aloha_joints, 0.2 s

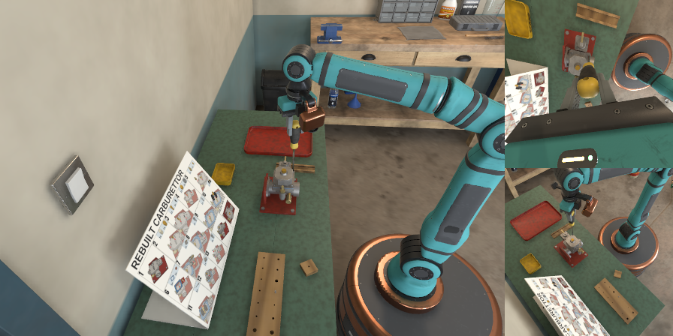R joints -4 -7 90 0 97 -127, 573 33 285, 0 0 -100, -76 -65 0, 31. Camera 338 846 871, 33 -67 -66, -91 -41 -4
[-0.065, -0.122, 1.565, 0.000, 1.695, -2.216, 0.28]

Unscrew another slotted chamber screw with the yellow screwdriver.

[-0.060, -0.121, 1.564, 0.008, 1.701, -2.744, 0.20]
